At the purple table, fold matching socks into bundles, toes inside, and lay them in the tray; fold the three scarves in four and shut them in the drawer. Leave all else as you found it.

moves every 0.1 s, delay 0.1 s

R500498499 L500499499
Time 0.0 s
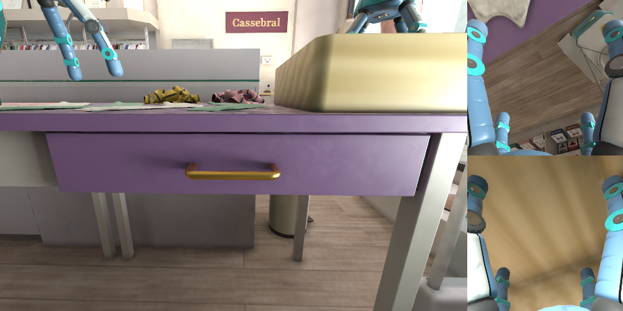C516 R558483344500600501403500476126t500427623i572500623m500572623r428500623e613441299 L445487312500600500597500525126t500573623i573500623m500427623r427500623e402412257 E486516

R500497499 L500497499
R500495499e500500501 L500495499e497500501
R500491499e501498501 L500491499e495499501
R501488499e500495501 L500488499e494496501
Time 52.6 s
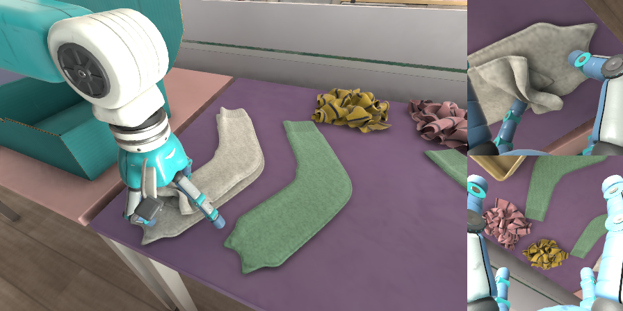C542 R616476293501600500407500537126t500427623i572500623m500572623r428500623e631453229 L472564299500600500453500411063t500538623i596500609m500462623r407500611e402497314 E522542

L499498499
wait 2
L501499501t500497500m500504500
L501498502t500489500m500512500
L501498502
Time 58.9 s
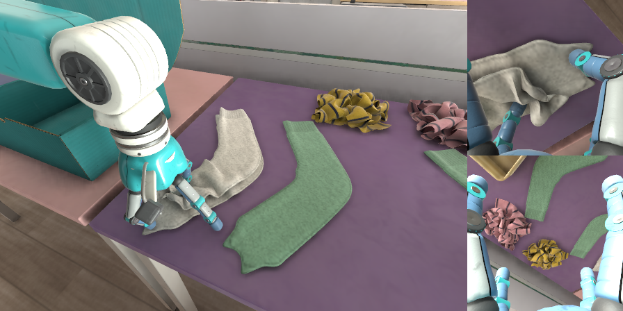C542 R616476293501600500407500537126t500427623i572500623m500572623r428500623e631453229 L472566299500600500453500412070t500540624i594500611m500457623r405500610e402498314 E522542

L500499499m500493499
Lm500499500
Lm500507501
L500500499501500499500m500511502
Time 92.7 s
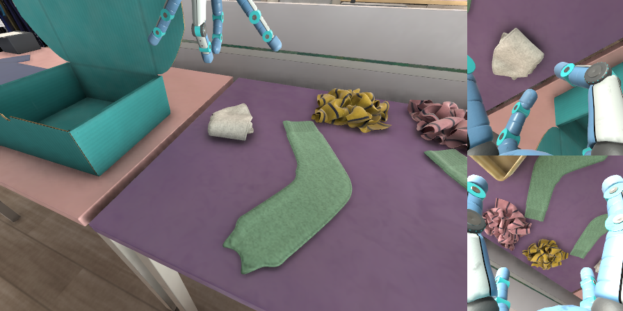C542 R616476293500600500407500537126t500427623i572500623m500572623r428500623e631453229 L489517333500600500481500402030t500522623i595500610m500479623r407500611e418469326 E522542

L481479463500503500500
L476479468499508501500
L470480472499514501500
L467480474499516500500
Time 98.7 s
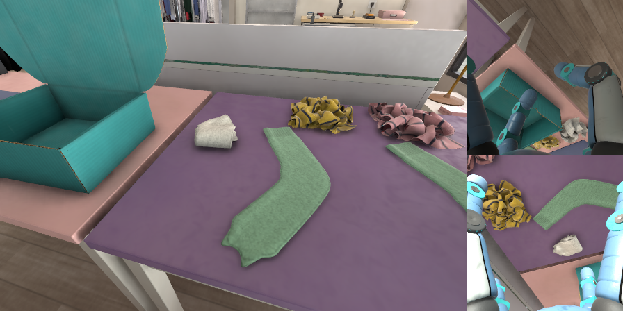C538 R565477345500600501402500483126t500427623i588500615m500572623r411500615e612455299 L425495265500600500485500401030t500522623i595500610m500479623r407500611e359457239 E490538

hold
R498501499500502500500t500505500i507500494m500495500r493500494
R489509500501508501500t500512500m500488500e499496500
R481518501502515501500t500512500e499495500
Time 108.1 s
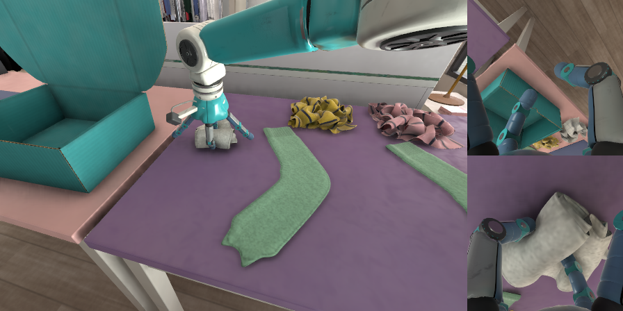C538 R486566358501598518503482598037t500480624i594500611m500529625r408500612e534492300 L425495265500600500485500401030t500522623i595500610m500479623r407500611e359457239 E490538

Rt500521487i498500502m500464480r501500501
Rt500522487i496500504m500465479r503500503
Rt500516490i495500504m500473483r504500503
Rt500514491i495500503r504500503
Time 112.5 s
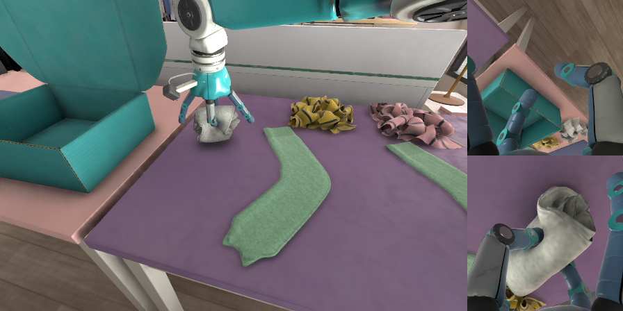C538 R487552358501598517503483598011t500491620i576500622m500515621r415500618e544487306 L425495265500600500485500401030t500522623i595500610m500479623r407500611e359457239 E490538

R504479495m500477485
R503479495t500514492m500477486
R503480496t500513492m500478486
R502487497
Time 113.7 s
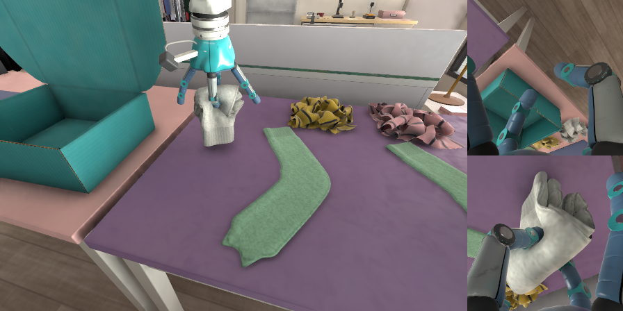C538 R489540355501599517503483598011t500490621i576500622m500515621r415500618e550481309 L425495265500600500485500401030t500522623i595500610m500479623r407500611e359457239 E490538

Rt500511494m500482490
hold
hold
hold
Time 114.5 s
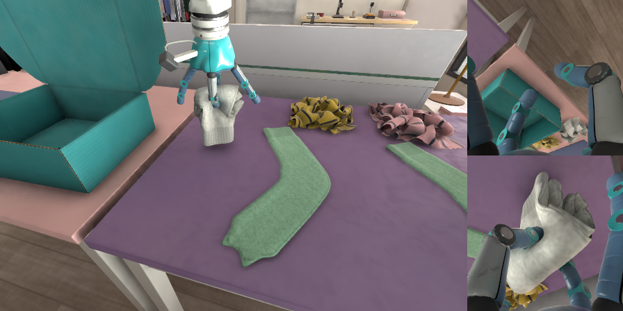C538 R489540355501598517503483598012t500490621i576500622m500515621r415500618e550481309 L425495265500600500485500401030t500522623i595500610m500479623r407500611e359457239 E490538

Rt500509495
hold
Rm500484492
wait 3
Rm500485492
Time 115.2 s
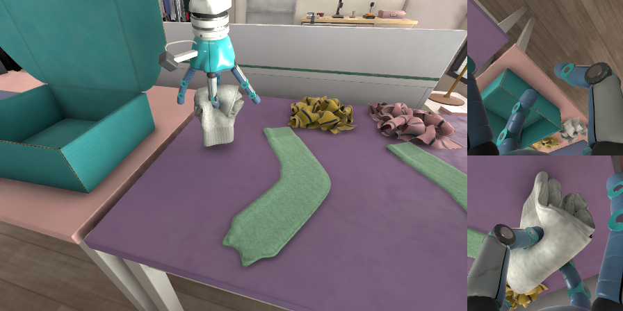C538 R489540355501598517503483598012t500490621i576500622m500515622r415500618e550481309 L425495265500600500485500401030t500522623i595500610m500479623r407500611e359457239 E490538

hold
Rt500508496
Rm500486493
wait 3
Rt500508496m500487493
R501498499m500487494
R513490493498497500500
R529479485496495500500
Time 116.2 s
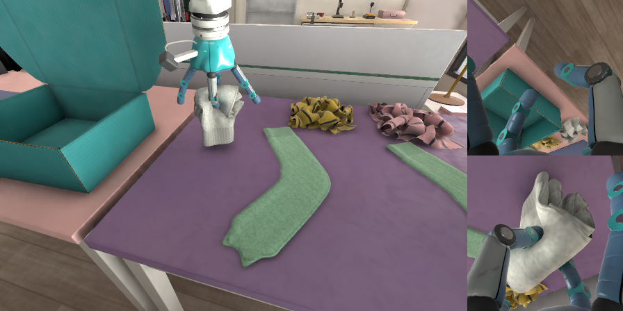C538 R489540355501598517503483598013t500490622i576500622m500515622r415500618e551481309 L425495265500600500485500401030t500522623i595500610m500479623r407500611e359457239 E490538

R538473482495494500500t500507496m500488494
R539472481495493499500e545488504
R538473480495493499500t500507497m500489495e543487501
R538473480494493499500
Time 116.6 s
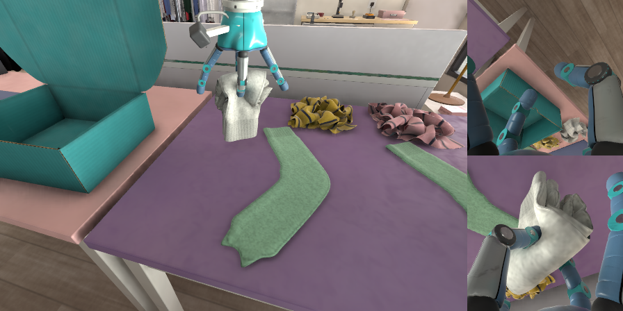C538 R503530348500599511494489599013t500490622i576500622m500516622r415500618e569478312 L425495265500600500485500401030t500522623i595500610m500479623r407500611e359457239 E490538

R538474481494493499500t500506497
R539473481494493499500m500490495
R539477481495493500500t500506497m500490496
R541483482497493500500m500491496
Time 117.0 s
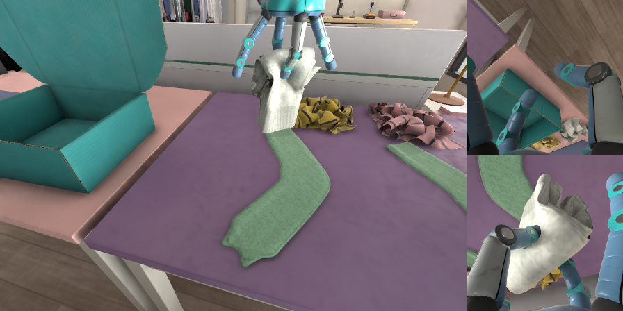C538 R520519340500600503484497599013t500489622i576500622m500516622r415500618e587473310 L425495265500600500485500401030t500522623i595500610m500479623r407500611e359457239 E490538

R544489482498492499500
R545493482499492499500t500505497m500492496
R546494482500492500500t500505498i501500500
R546494482500492500500i501500499r499500499
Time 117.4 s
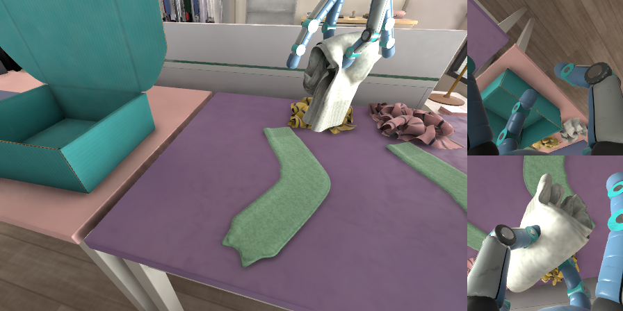C538 R539514332500600500472500596014t500489622i576500622m500516623r415500618e605470303 L425495265500600500485500401030t500522623i595500610m500479623r407500611e359457239 E490538

R546495482499491500500i502500499
R546495482499491500500m500492497e537485468
R545495482500492500500i502500499m500493497
R546494482500492500500i502500499
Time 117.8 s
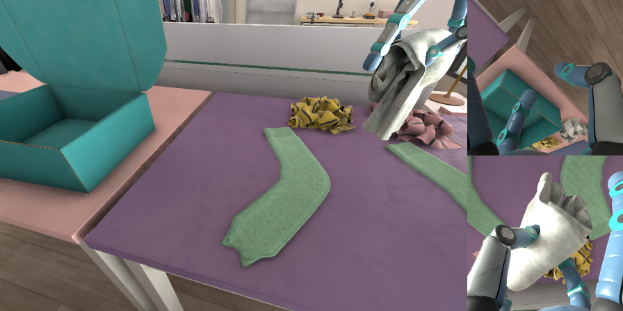C538 R560512324500600500460500592014t500489623i577500621m500516623r417500619e623465290 L425495265500600500485500401030t500522623i595500610m500479623r407500611e359457239 E490538

R546494482499492500500t500504498i502500499m500493497r495500497
R545495482499492500500i503500499m500494497
R545495483500492500500i504500498r495500496
R545495483500491500500m500494498r496500497
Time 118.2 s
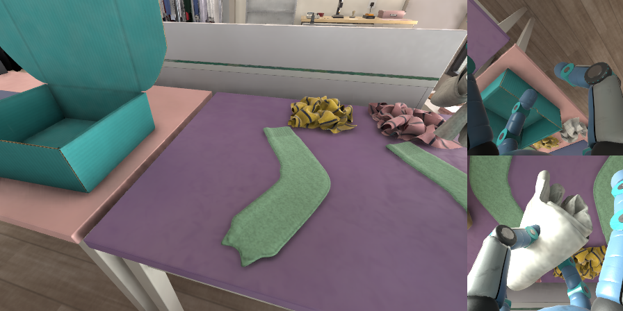C538 R580510317500600500449500586014t500489623i580500620m500516623r415500618e637456271 L425495265500600500485500401030t500522623i595500610m500479623r407500611e359457239 E490538

R545495482500491500500i503500498
R545494483500492500500m500493497
R543495484500492500500m500493497
R539497486500493500500m500494497r496500497
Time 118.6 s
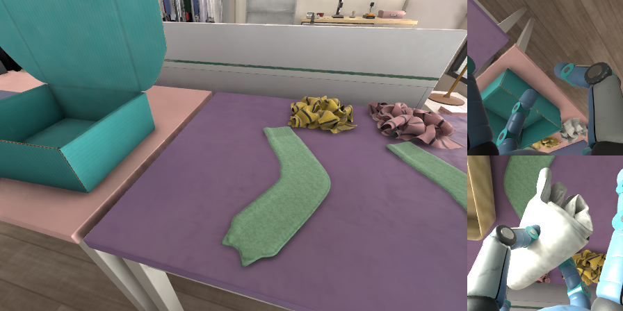C538 R601508309500600500438500579015t500489623i583500618m500517623r415500617e641440250 L425495265500600500485500401030t500522623i595500610m500479623r407500611e359457239 E490538

R536499488500493500500t500503499
R533500490500493500500i501500499m500495498r496500497
R531501491500494500500i502500499
R532501491500494500500
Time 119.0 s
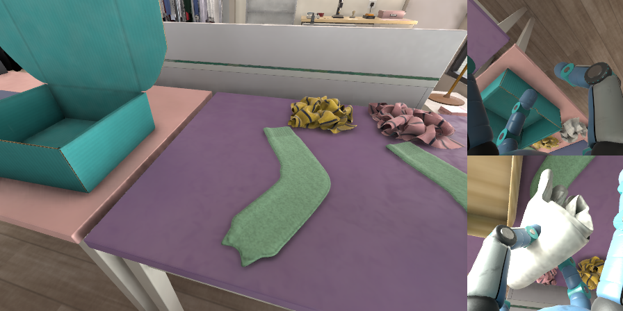C538 R617508304500600500430500571015t500488623i584500617m500517623r413500616e638430239 L425495265500600500485500401030t500522623i595500610m500479623r407500611e359457239 E490538

R531501491500494500500r497500497
R531501491500494500500i501500499m500495498
R531501491500494500500i502500499m500496498r496500497
R531501491500494499500t500503499
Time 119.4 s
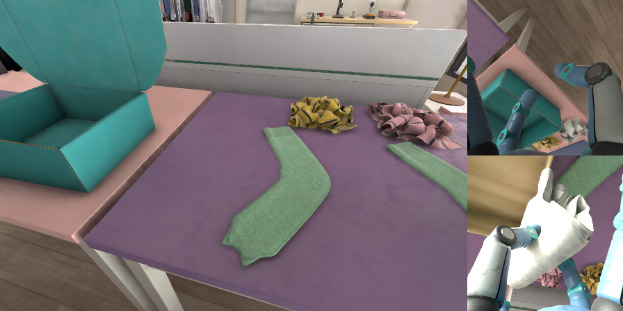C538 R631509300500600500424500565015t500488623i586500616m500517623r413500616e636426234 L425495265500600500485500401030t500522623i595500610m500479623r407500611e359457239 E490538

R531501492501494499500i502500498r495500496
R530501492501494500500i501500499
R520500494500496500500
R508499497500498500500i502500499m500496499
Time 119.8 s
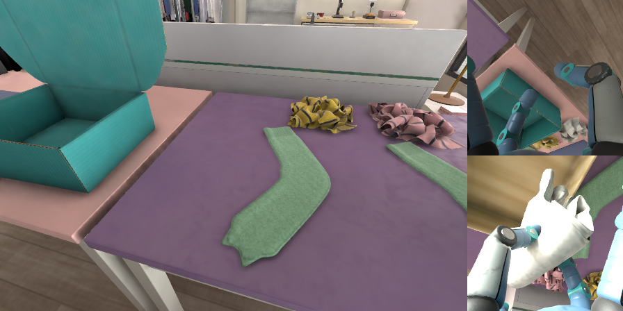C538 R645509296500600500418500557016t500488624i588500615m500517623r410500614e635425231 L425495265500600500485500401030t500522623i595500610m500479623r407500611e359457239 E490538

hold
hold
Rt500502499i501500499r497500497
E489497
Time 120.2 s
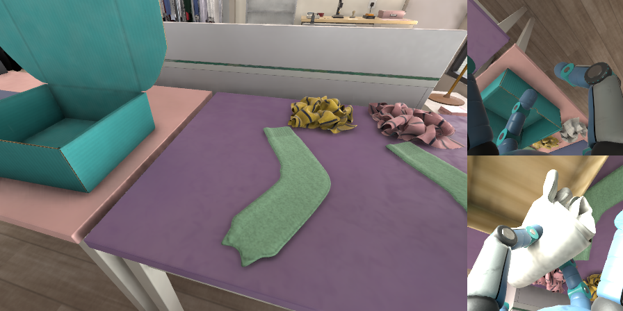C538 R647509296500600500417500556016t500488624i590500614m500518624r410500614e635425231 L425495265500600500485500401030t500522623i595500610m500479623r407500611e359457239 E490538

Rr496500497 E464490
Ri501500499 E430481
E399473
E379468
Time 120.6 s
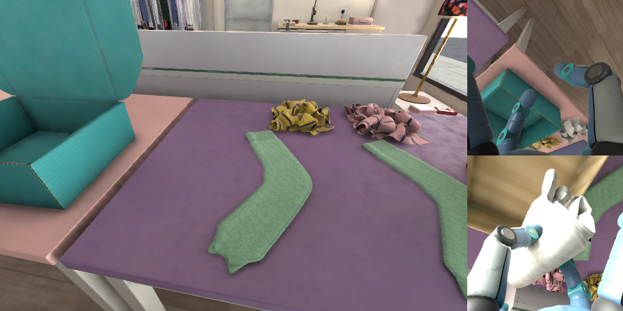C536 R637510314500600500410500544016t500488624i591500613m500518624r409500613e634426248 L421496255500600500498500400030t500522623i595500610m500479623r407500611e359457220 E482536

E374466
E386469
E413476
E449486
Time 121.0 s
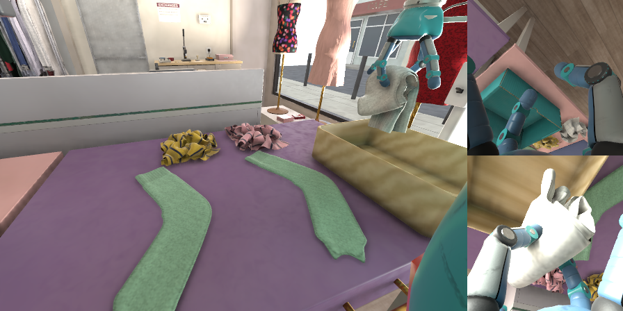C528 R576513371500600500400500494016t500488624i591500613m500518624r407500611e607429312 L419499211500600500548500412030t500522623i595500610m500479623r407500611e383460150 E452528

hold
hold
hold
hold
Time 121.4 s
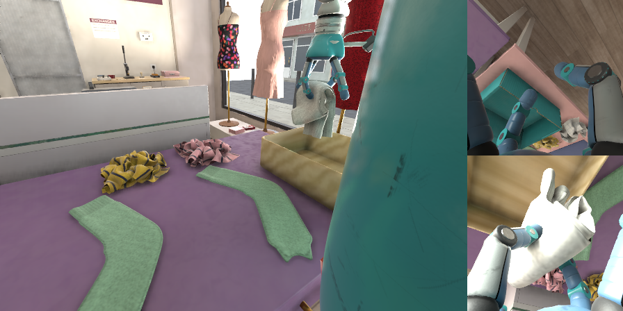C525 R550514382500600500403500476016t500488624i591500613m500518624r407500611e590430330 L423500197500600500563500422030t500522623i595500610m500479623r407500611e398461131 E442525

hold
hold
hold
Ri501500500m500496499
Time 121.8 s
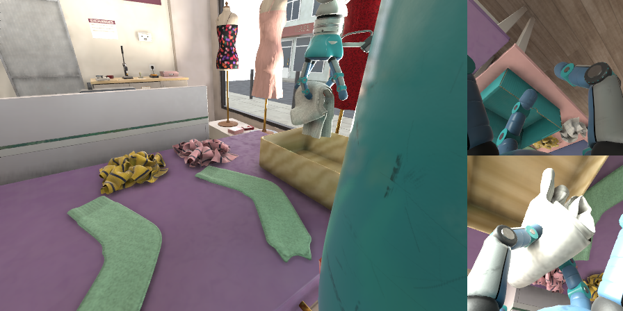C525 R550514382500600500403500476016t500488624i591500613m500518624r407500611e590430330 L423500197500600500563500422030t500522623i595500610m500479623r407500611e398461131 E442525

R500501500t500502499i501500499m500497499r499500499
R499512501i501500499
R499525503i501500499
R499530504i502500498r498500498
R499531504
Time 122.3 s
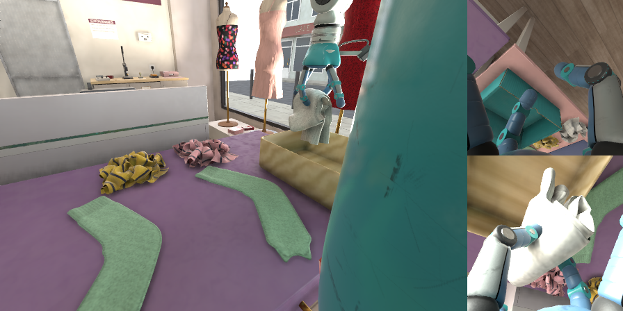C525 R549520383500600500403500476017t500488624i592500612m500518624r407500612e589432333 L423500197500600500563500422030t500522623i595500610m500479623r407500611e398461131 E442525

R499531504i502500499
R498530504
R498529503m500497499
R498528503
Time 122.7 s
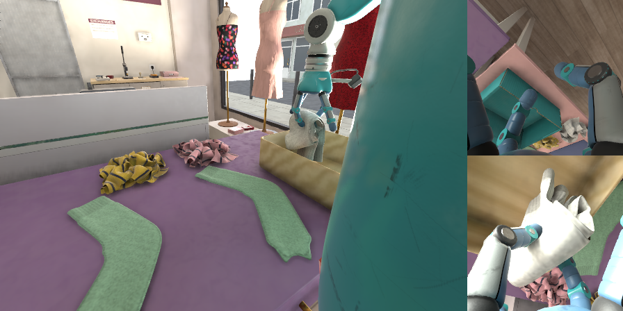C525 R549534384500600500403500476017t500488624i595500610m500518624r408500612e586438339 L423500197500600500563500422030t500522623i595500610m500479623r407500611e398461131 E442525

R500522502i500500499
R501514501
R501511500i501500499
R501511500
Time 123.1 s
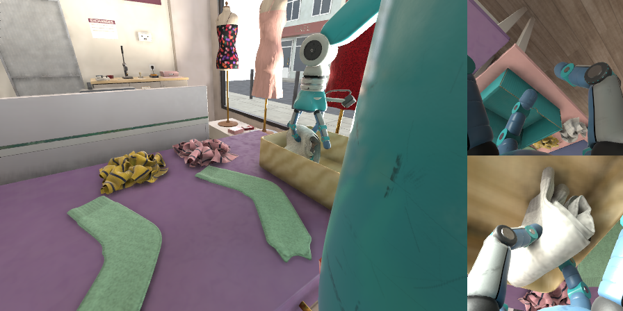C525 R548545386500600500403500476017t500488624i594500610m500518624r408500612e584444343 L423500197500600500563500422030t500522623i595500610m500479623r407500611e398461130 E442525

R501511500
R502511500
R504509501500500501500
R506507501
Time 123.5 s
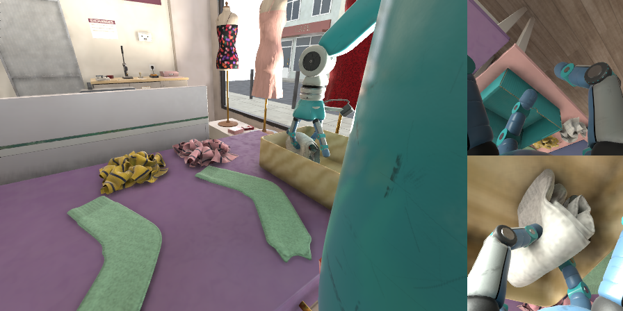C525 R549550386500600500403500476017t500488624i596500609m500518624r408500612e583447345 L423500197500600500563500422030t500522623i595500610m500479623r407500611e398461131 E442525

R507507501500500502500
R507507502500500502500
R507506502499500502500
R508506502499500502500
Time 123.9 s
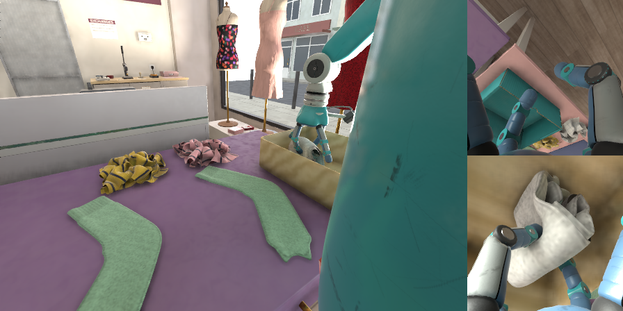C525 R551554386498600500403498476017t500488624i595500609m500518624r408500612e583448346 L423500197500600500563500422030t500522623i595500610m500479623r407500611e398461131 E442525

R508507502500500502500
R508507501500500502500
R507506501500500502500
R507506502500500502500r497500497
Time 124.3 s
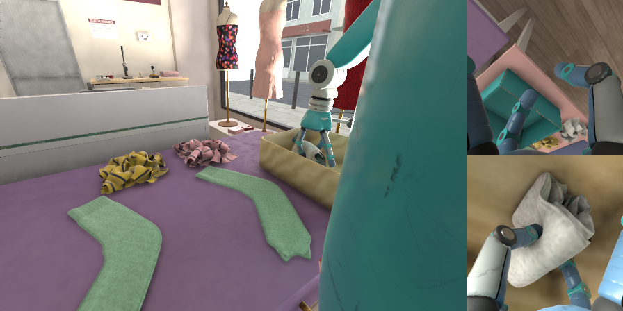C525 R555557387495600499403494476017t500488624i595500609m500518624r408500612e583450347 L423500197500600500563500422030t500522623i595500610m500479623r407500611e398461131 E442525

R508506502499500502500
R508506502499500502500
R508506502500500502500
R508506502500500502500
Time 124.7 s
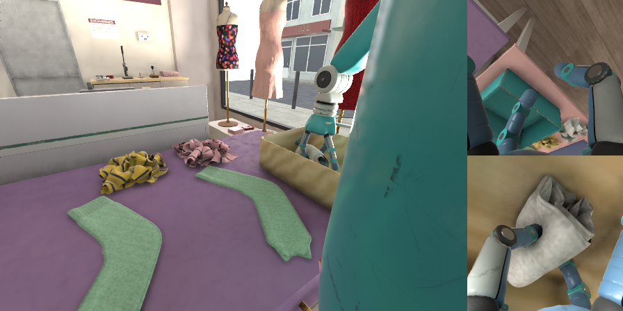C525 R558560388492600498403491476017t500488624i595500609m500518624r408500612e582451347 L423500197500600500563500422030t500522623i595500610m500479623r407500611e398461131 E442525

R508505502500500502500
R508505502500500502500
R509506502499500502500
R508505502499500502500
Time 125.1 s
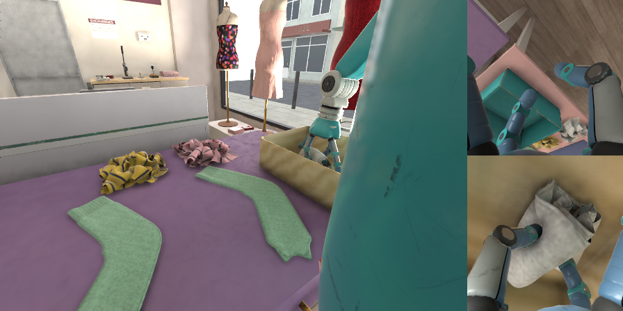C525 R561563389489599498404488476017t500488624i595500609m500518624r408500613e582453348 L423500197500600500563500422030t500522623i595500610m500479623r407500611e398461131 E442525

R505503501
hold
hold
hold
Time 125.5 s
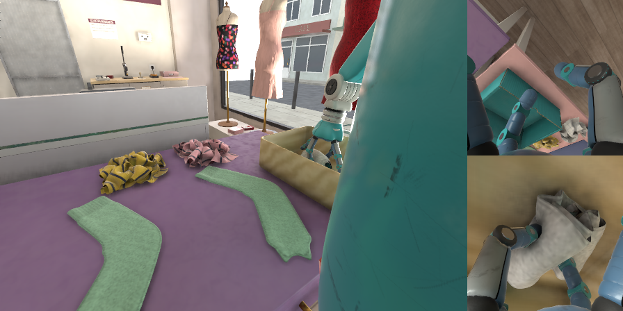C525 R563565390487599497404486476017t500488624i595500609m500518624r408500613e582455349 L423500197500600500563500422030t500522623i595500610m500479623r407500611e398461131 E442525

hold
hold
hold
R501500499
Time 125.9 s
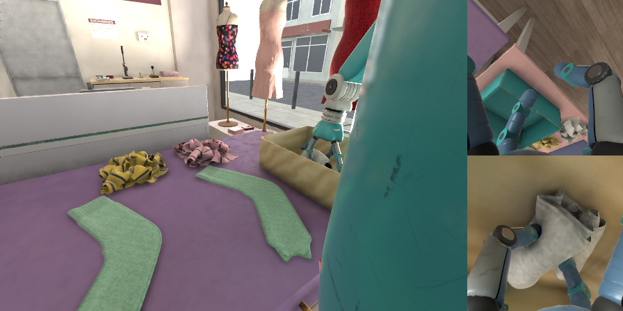C525 R563565390487599497404487476017t500488624i595500609m500518624r408500613e582455348 L423500197500600500563500422030t500522623i595500610m500479623r407500611e398461131 E442525

hold
hold
hold
hold
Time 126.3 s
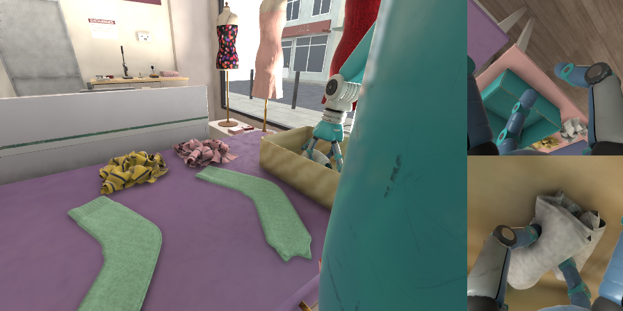C525 R563565389487599497404487476017t500488624i595500609m500518624r408500613e582455348 L423500197500600500563500422030t500522623i595500610m500479623r407500611e398461131 E442525

hold
hold
hold
hold
